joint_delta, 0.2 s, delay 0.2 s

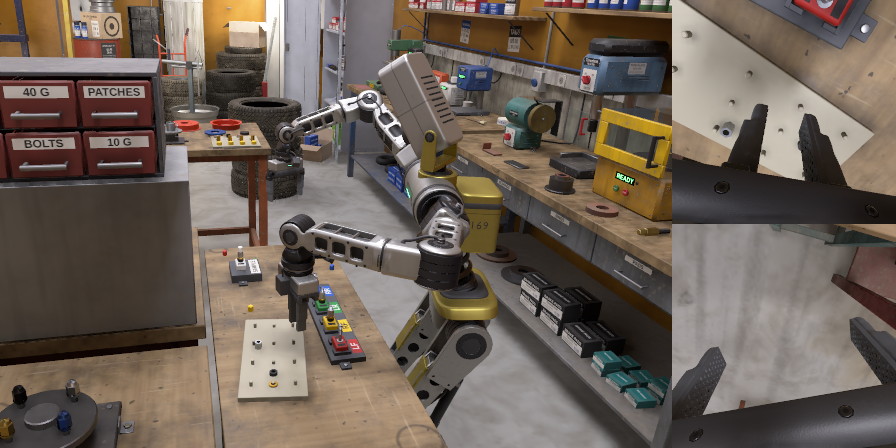R joints -41 136 26 87 -53 71 -114, 478 -355 132, 0 0 -100, 75 66 0, 110. L joints 121 80 -117 107 -84 92 -126, 381 401 99, 0 -1 -100, -46 89 0, 29. Torso joints 395. Base. Camera 307 1503 757, 0 -93 -36, -100 -1 4

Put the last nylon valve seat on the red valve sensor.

R499500500500500499500500 L477470459364498447557500 B500500500
